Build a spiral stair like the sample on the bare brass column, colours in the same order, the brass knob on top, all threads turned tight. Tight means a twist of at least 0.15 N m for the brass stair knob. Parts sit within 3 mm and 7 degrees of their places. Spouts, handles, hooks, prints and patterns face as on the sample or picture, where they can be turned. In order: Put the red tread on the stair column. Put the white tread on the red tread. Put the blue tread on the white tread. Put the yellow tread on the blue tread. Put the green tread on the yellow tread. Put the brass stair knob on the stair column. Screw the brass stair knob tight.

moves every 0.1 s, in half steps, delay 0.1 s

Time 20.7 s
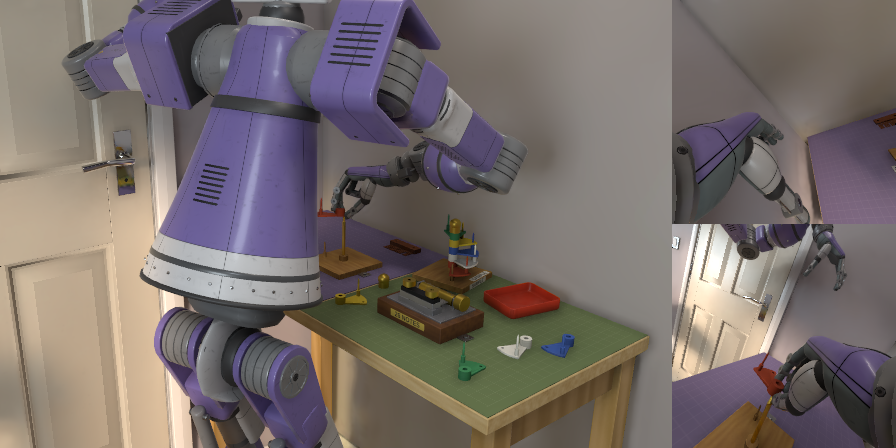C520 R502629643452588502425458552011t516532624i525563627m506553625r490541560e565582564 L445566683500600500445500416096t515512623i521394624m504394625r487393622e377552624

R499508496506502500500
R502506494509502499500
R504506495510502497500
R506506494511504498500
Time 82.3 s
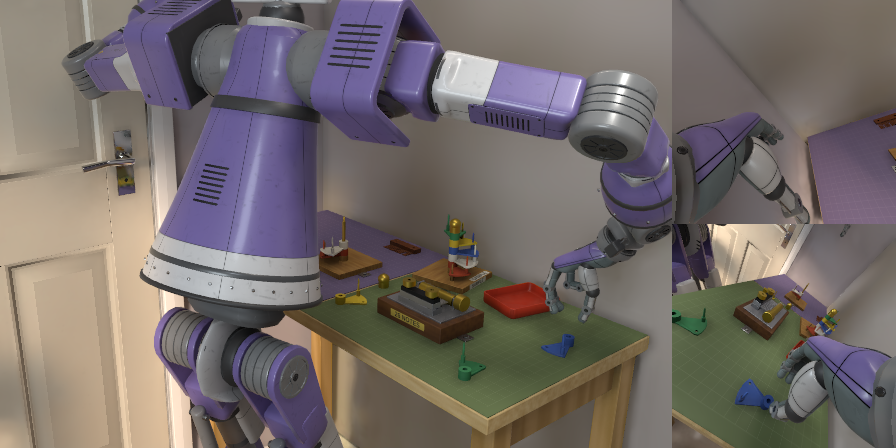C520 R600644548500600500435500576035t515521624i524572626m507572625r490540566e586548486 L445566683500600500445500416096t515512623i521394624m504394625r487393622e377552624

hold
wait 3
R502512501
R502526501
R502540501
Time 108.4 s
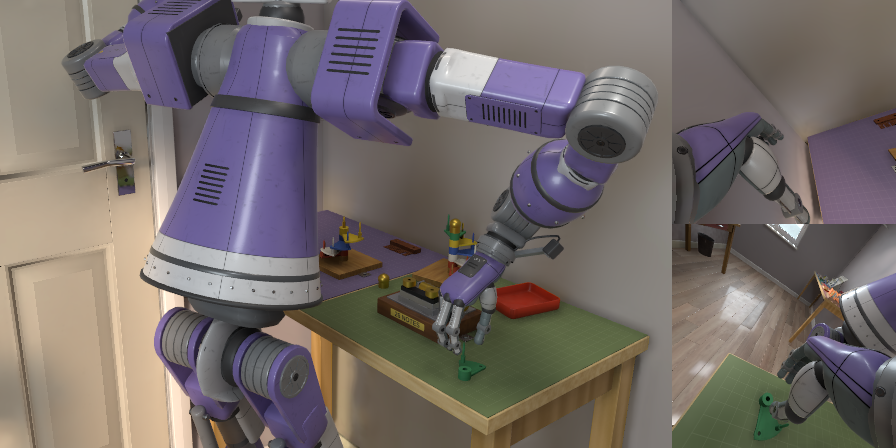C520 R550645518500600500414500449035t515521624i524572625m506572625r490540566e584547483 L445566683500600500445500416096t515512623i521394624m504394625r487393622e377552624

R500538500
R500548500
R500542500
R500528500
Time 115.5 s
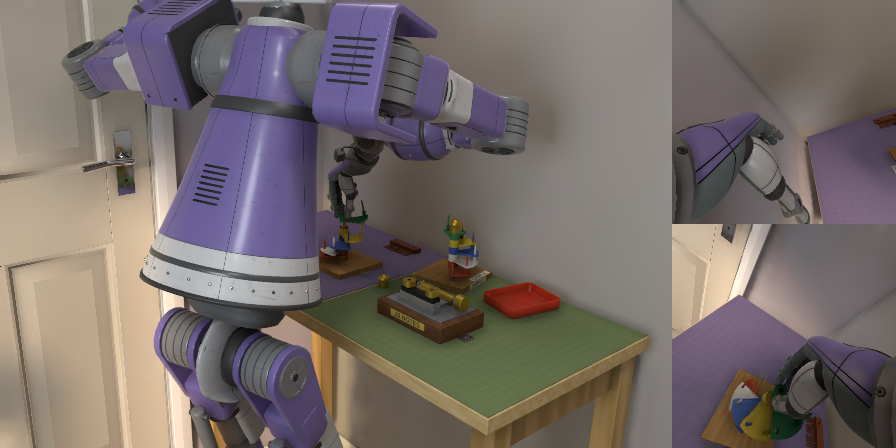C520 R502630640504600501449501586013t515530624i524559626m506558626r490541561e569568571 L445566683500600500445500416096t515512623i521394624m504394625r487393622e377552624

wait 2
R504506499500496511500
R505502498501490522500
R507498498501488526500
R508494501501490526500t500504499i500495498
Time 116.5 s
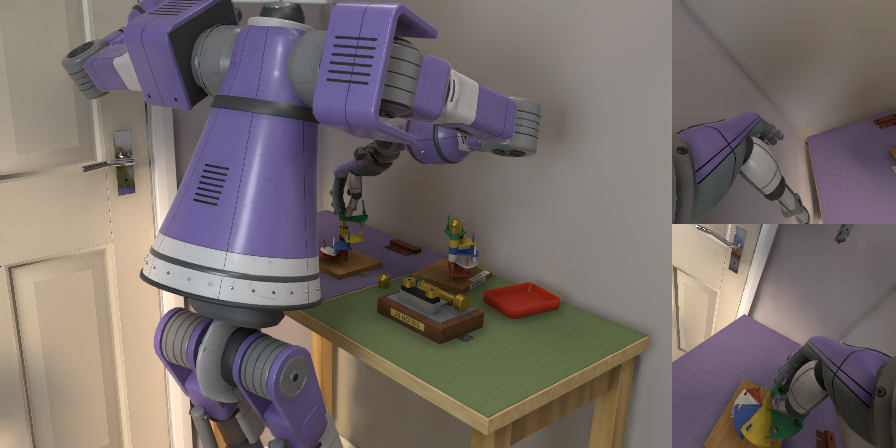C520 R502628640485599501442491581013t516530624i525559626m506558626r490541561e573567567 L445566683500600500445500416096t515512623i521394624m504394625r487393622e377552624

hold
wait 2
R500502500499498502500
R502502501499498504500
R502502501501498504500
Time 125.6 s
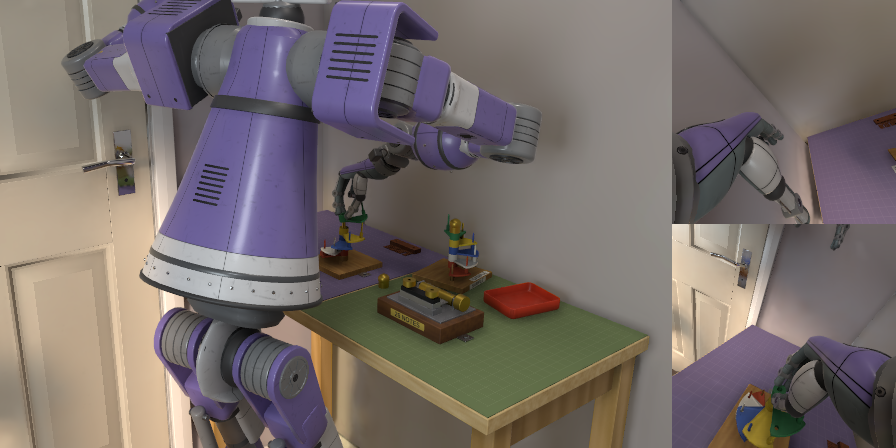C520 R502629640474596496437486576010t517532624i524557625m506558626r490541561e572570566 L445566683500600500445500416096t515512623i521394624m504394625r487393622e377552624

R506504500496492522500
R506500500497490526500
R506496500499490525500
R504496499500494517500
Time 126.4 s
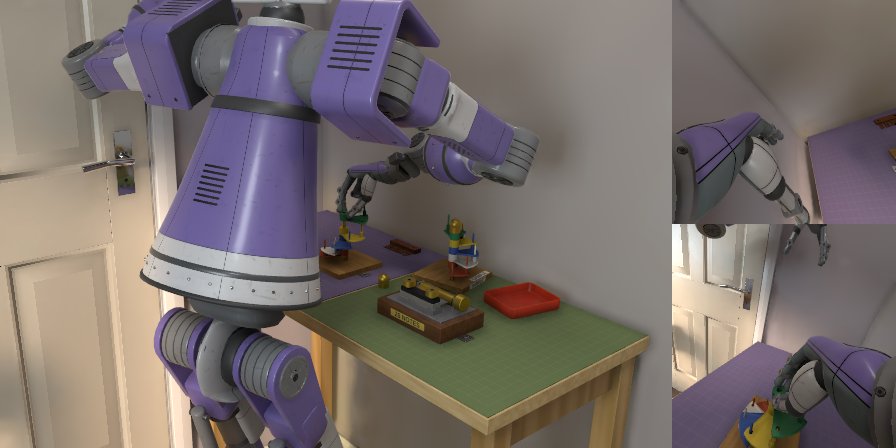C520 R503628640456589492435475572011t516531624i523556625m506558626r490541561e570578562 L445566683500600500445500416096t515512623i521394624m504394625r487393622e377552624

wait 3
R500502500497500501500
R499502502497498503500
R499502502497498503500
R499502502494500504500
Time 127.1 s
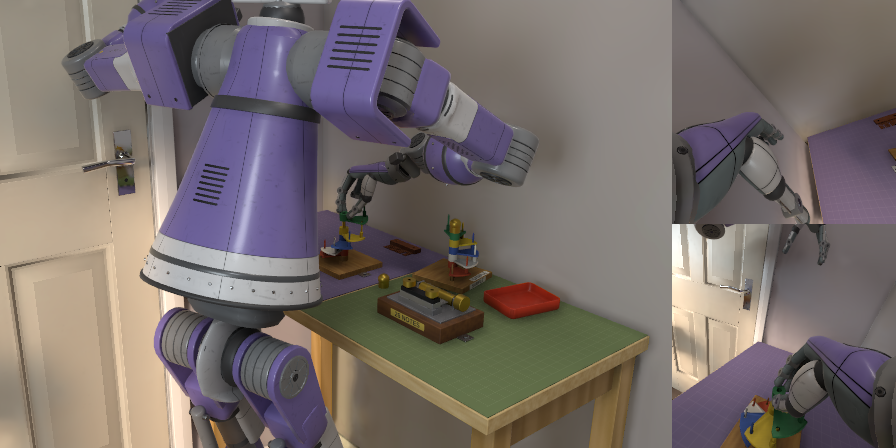C520 R503628640455589490435475572011t516531624i523556625m506558625r490541561e569579563 L445566683500600500445500416096t515512623i521394624m504394625r487393622e377552624

R499502502494500504500
R502502501494498504500
R502504501494498504500
R499504502494498504500
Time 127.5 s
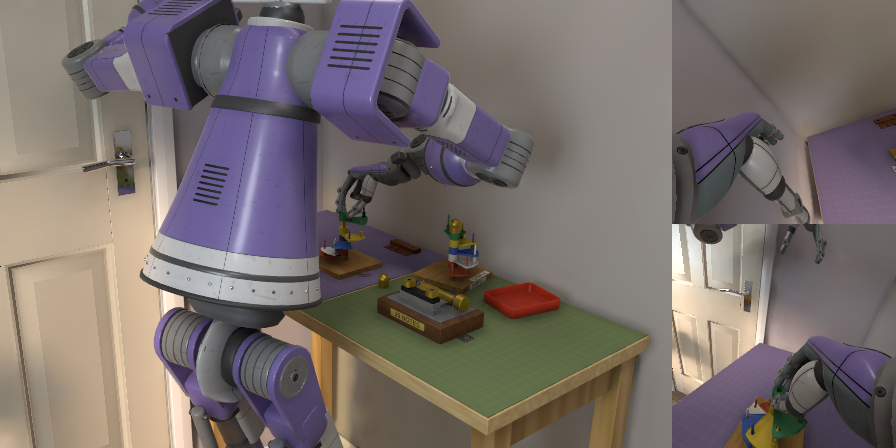C520 R503629640452586485435476572011t515531624i523556625m506558625r490541561e568580564 L445566683500600500445500416096t515512623i521394624m504394625r487393622e377552624

R499502502495500502500
R499500502497500503500
R502502501e499494504
R502504501e501494504
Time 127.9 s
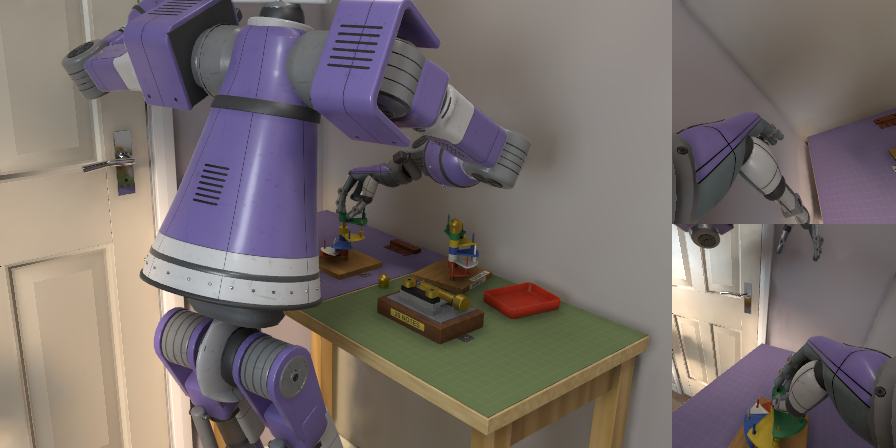C520 R503629640450585483435477573011t515531624i523556625m506558625r490541561e567580565 L445566683500600500445500416096t515512623i521394624m504394625r487393622e377552624

Re499498502
R497504501498500499500
R497502501
R498504499
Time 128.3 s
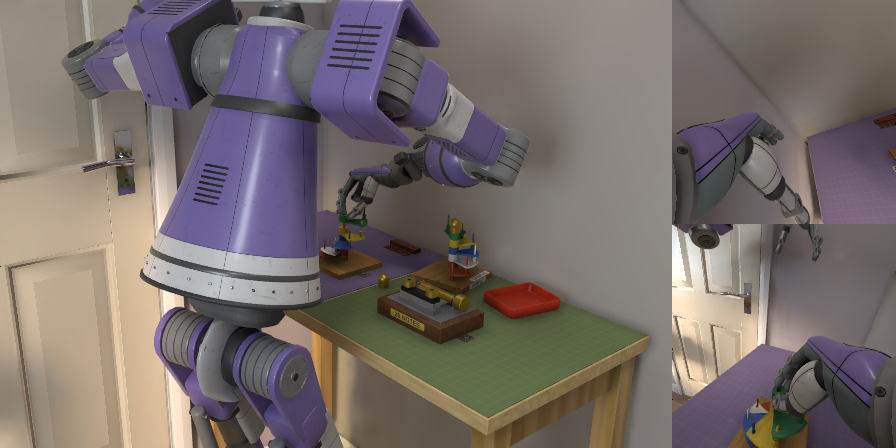C520 R503629641450585482435477573011t515530624i523556625m506557625r490541561e567579565 L445566683500600500445500416096t515512623i521394624m504394625r487393622e377552624

R499504497
hold
R501504498
R503506499
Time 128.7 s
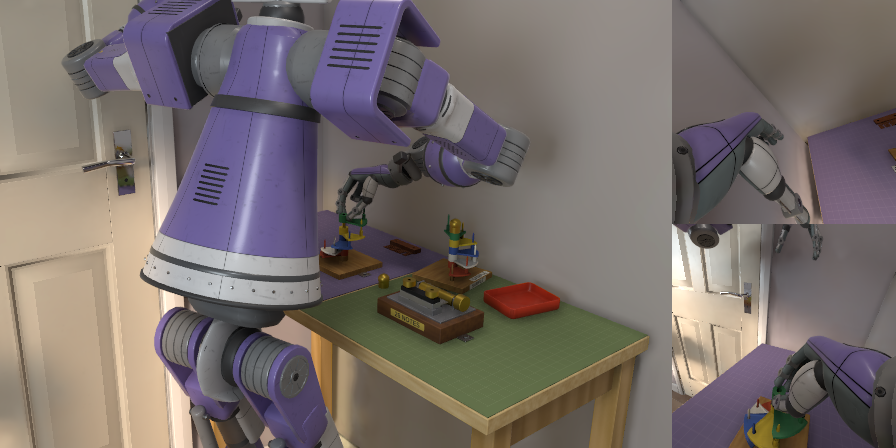C520 R503629641450585482435477573011t515531624i523556625m506557625r490541561e567579565 L445566683500600500445500416096t515512623i521394624m504394625r487393622e377552624

hold
R502506501
R500506500
Ri500498500
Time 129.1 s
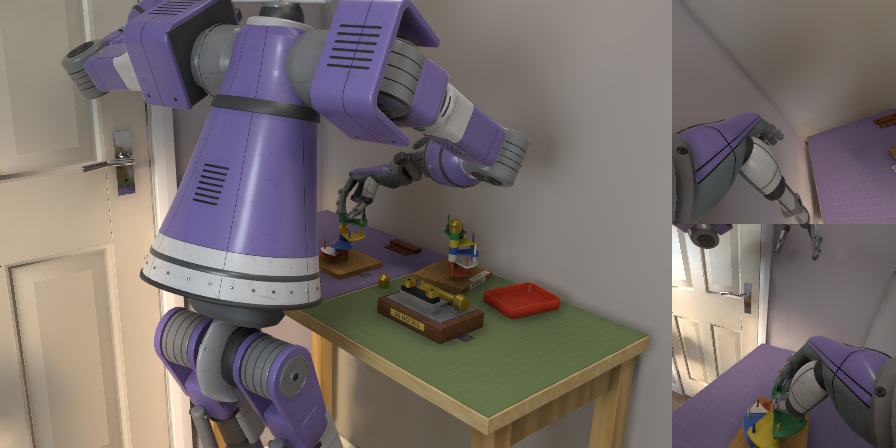C520 R503629641450585482435477573011t516531624i523556625m506558625r490541561e567579565 L445566683500600500445500416096t515512623i521394624m504394625r487393622e377552624

R498508499
hold
hold
hold
hold
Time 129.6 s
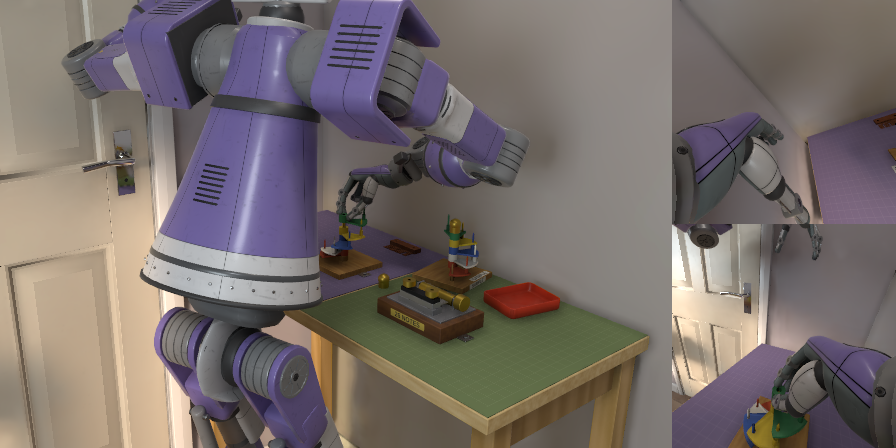C520 R503629641450585482435477573011t516531624i524556625m506558625r490541561e567579565 L445566683500600500445500416096t515512623i521394624m504394625r487393622e377552624

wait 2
R500502500
R500498500499500497500
R500494500498500495500
R500492500497502497500
R500494500
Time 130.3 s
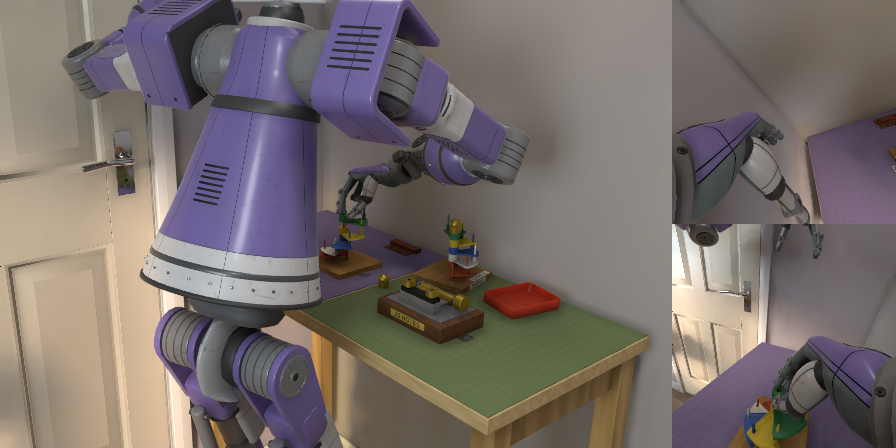C520 R503628641452586481435480574011t515530624i524555625m506557625r490541561e567578566 L445566683500600500445500416096t515512623i521394624m504394625r487393622e377552624

hold
hold
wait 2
R500500500
hold
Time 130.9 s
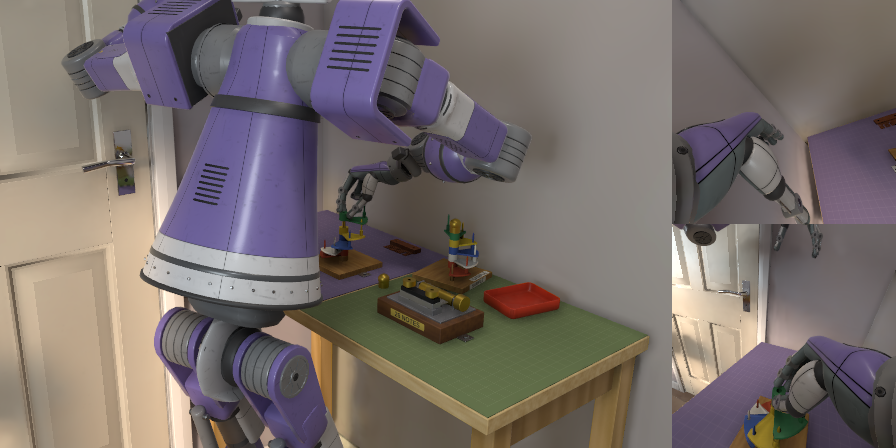C520 R503628641452586481436480574011t515530624i524555625m506557625r490541561e567578566 L445566683500600500445500416096t515512623i521394624m504394625r487393622e377552624

hold
R500502500499500497500
R500502500497500497500
R497502501496500499500
R499504502496502499500
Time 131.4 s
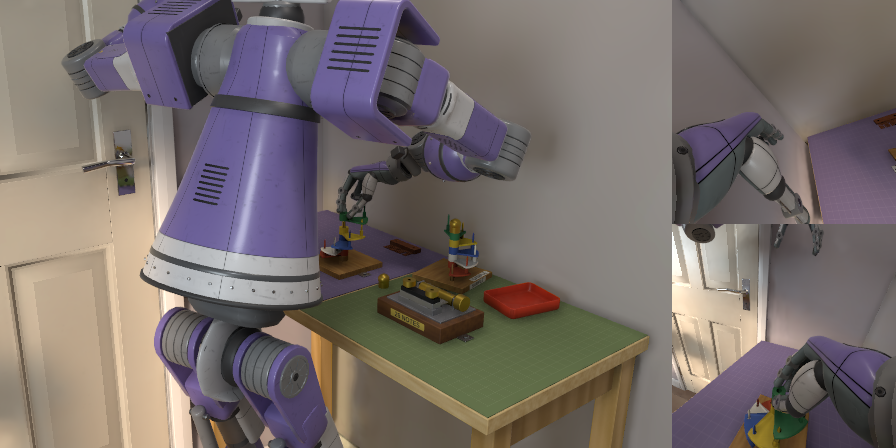C520 R503628641453586480435482574011t515530624i524555625m506557625r490541561e567577567 L445566683500600500445500416096t515512623i521394624m504394625r487393622e377552624

R500504500
R500504500
hold
R499502502
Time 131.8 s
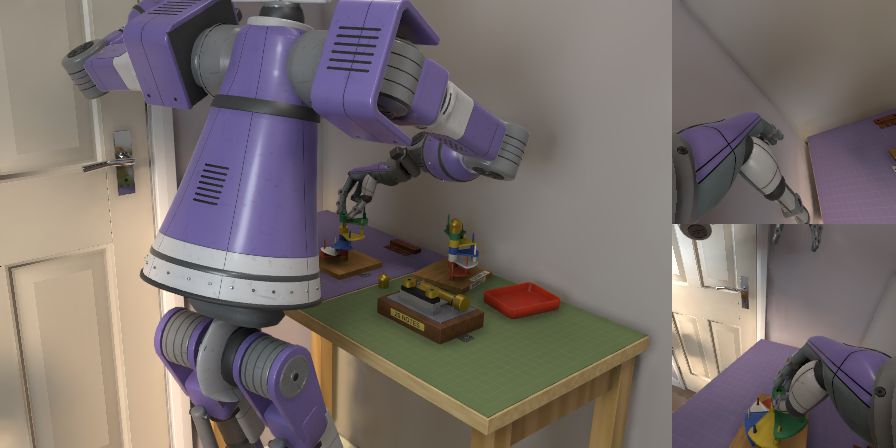C520 R503629641453586479436483575011t515530624i524555625m506557625r490541561e567577567 L445566683500600500445500416096t515512623i521394624m504394625r487393622e377552624

R497500501t500504499m500498499
R496500499
R499502497
R501502498
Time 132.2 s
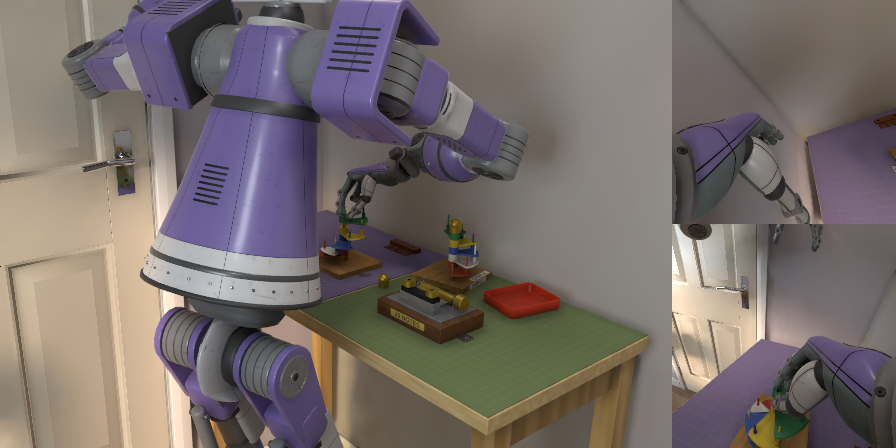C520 R503630641453586479436483575010t515531624i524555625m506558625r490541561e567577567 L445566683500600500445500416096t515512623i521394624m504394625r487393622e377552624

hold
R503502499
R502502501
R501502503
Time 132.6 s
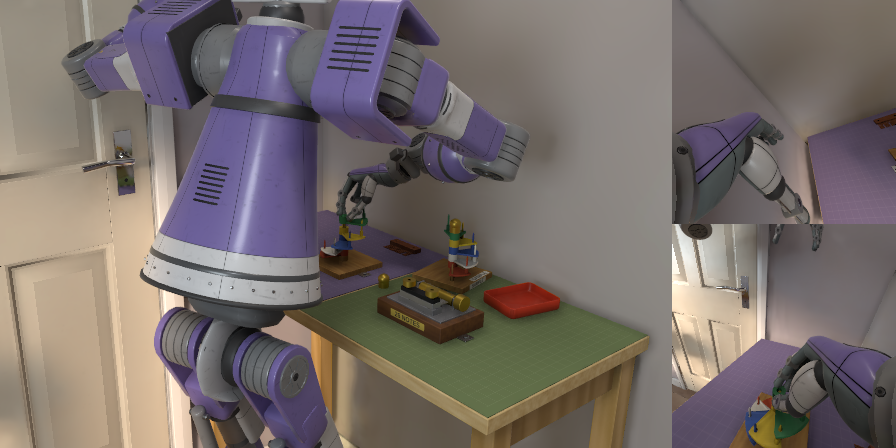C520 R503630641453586479436483575010t515531624i524555625m506558625r490541561e567577566 L445566683500600500445500416096t515512623i521394624m504394625r487393622e377552624

Rt500504499m500496499
hold
R498502499
hold
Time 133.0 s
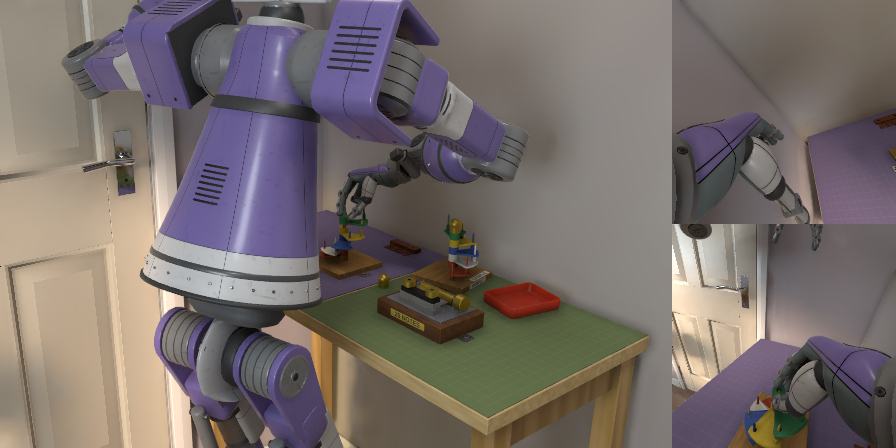C520 R503630641453586479436483575010t515531624i524555625m507558626r490541561e567578567 L445566683500600500445500416096t515512623i521394624m504394625r487393622e377552624

R500500500
hold
hold
hold
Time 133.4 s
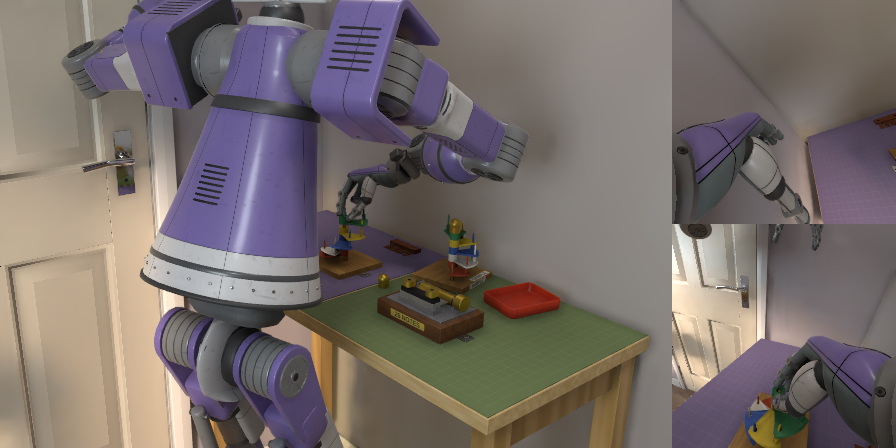C520 R503630641453586479436483575010t515531624i524555625m507558626r490541561e567578567 L445566683500600500445500416096t515512623i521394624m504394625r487393622e377552624

hold
R500502500500502500500
R500504500499506502500
R501506498501510504500
R501506496502512505500
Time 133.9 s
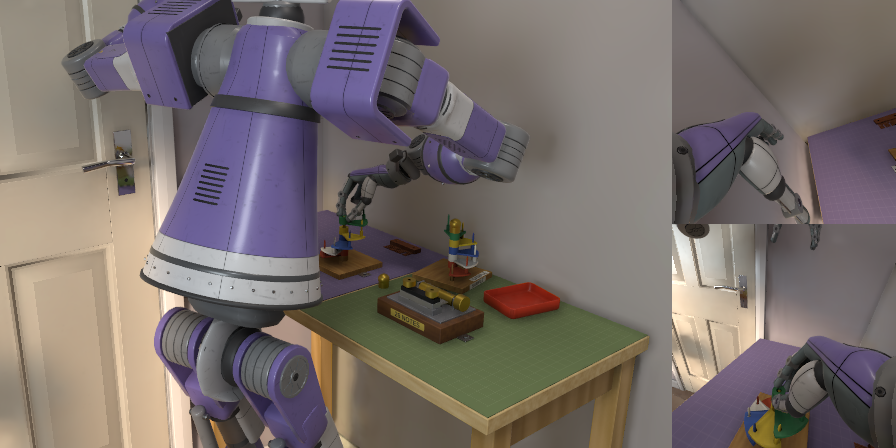C520 R503631641452585481438483577010t515531624i524555625m507558626r490541561e567579565 L445566683500600500445500416096t515512623i521394624m504394625r487393622e377552624

R503508497502514505500
R501510498502514505500
R501508498501510504500
R501506498501506504500
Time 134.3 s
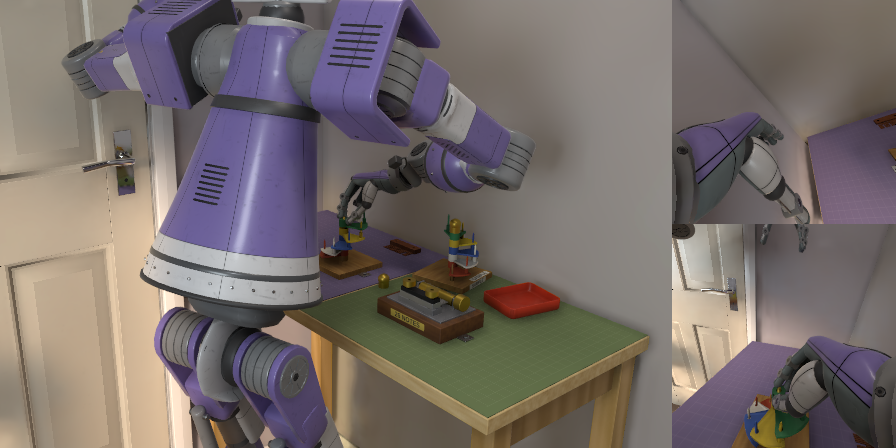C520 R503632641447584487447479582010t515531624i524555625m507558626r490541561e569581561 L445566683500600500445500416096t515512623i521394624m504394625r487393622e377552624

hold
hold
hold
hold
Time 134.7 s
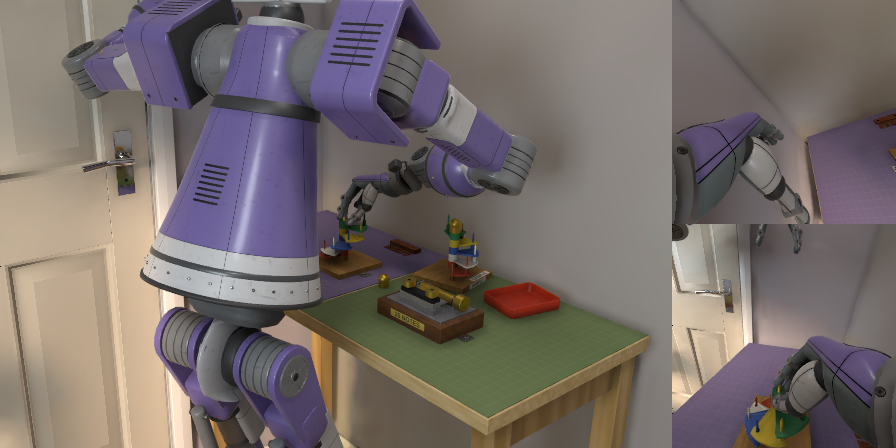C520 R503633640446583488449478583010t515531624i524555625m507558626r490541561e569582560 L445566683500600500445500416096t515512623i521394624m504394625r487393622e377552624

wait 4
Li501500500r500508501
Li502500500m501500500r500538496
Li502500500m502500500r502563471
Lr502554450
Lr503528454
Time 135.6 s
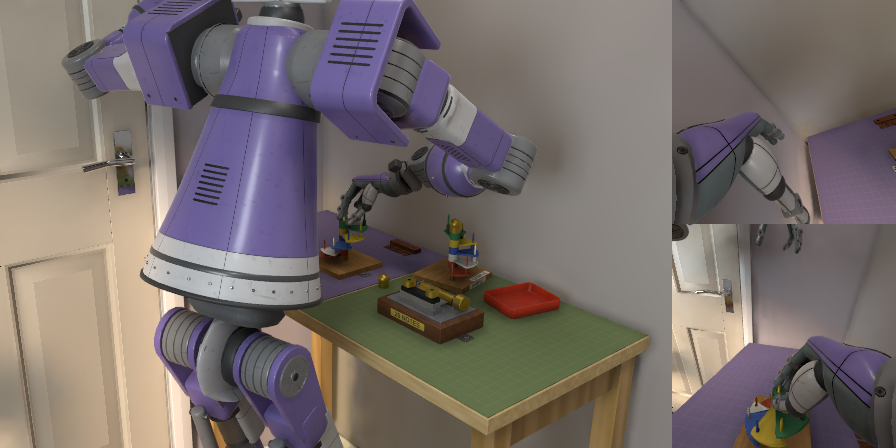C520 R503633640446583488449478583010t515531624i524555625m507558626r490541561e569582560 L445566683500600500445500416096t515512623i523394624m506394625r489459584e377552624

Lr501505472
Lr500500491
Lr500499495
Rt500502500m500498499 L504504495t500495501i501509501m500506500r500500498
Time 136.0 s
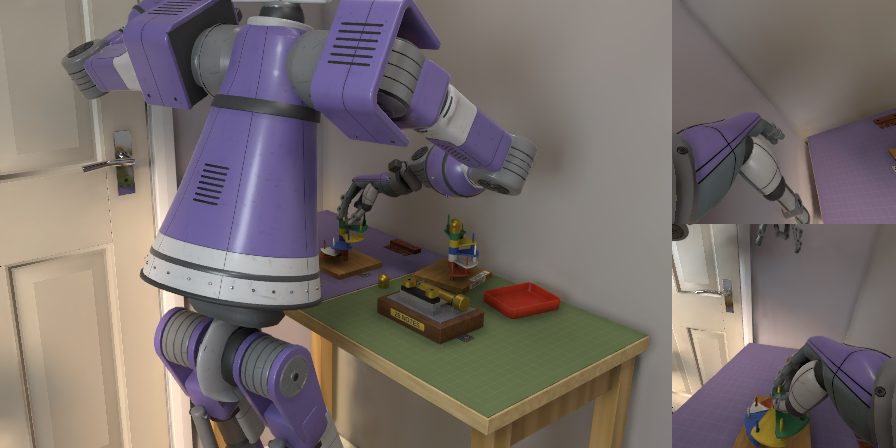C520 R503633640446583488449478583010t515531624i524555625m507558626r490541561e569582560 L445566683500600500445500416096t515512623i523395624m506394625r490460567e377552624

Rt501500500m500499500 L513512488500502500500t500489501i501514501m500511500
Rt500499500i500501500m500501500 L528524476500504500500t500489501i500514501m500512500
Rt500498500i500502500m500502500 L545540459500508500500t500487500i500511500m500512500
Rt500498500i500503500m500503500 L558554446500510500500t500488500i500511500m500512500
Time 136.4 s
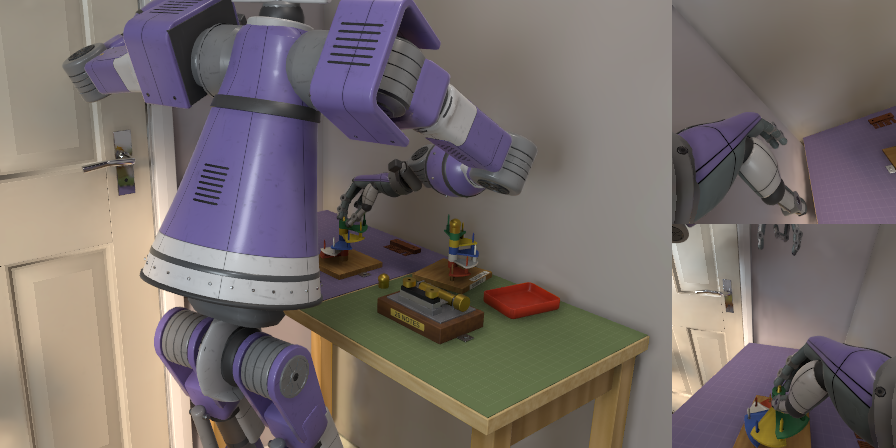C520 R503633640446583488449478583013t515529624i524556625m507559626r490541561e569582560 L453573676500600500442500419072t515498624i524412626m506409625r490460566e378555624

Rt500497500i500504500m500503500 L568564435500510500500t500487500i500511500m500512500
R497492501487500493500t500491500i500512500m500511500r500499502 L573564433500512500500t500487500i500511500m500512500
R496480505469500480500t500487499i500514500m500512499r500499504e503436552 L573564433500512500500t500489500i500505500m501511500
R503458503468504478500t500491500m500509499e512416549 L573566433499512497500t500497500i500505500m501505500
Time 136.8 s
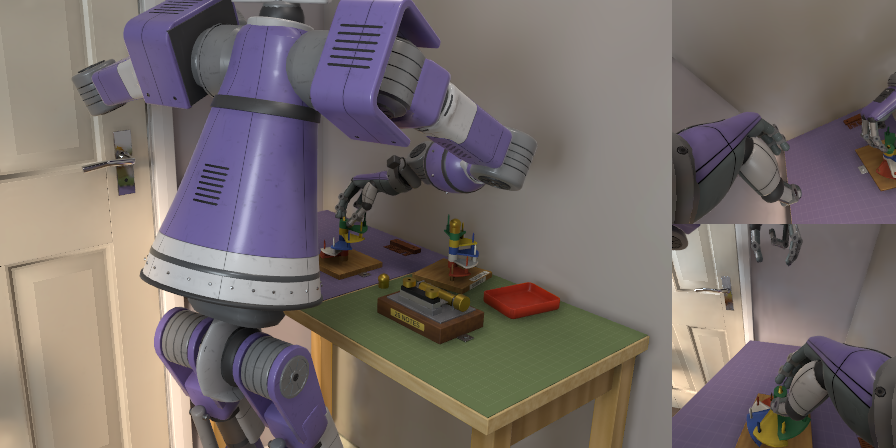C520 R503630640453585476448495585035t515519624i524569625m507570625r490540563e569575565 L468587661499600500435500424044t515483624i524423626m506424625r490460566e383564626

R519434494485510484500t500498500r500500503 L573568433499512497500t500498500m500504500
R540424476498520487500t500504500 L574566431500512500500t500501500i500501500m500501500
R567428460505534485500t500504500 L574564429500512500500t500492499i500504499m500505499r500500499
R580436450509542482500r500500501 L573564433500512500500t500499500i500501500m500501500r500500499
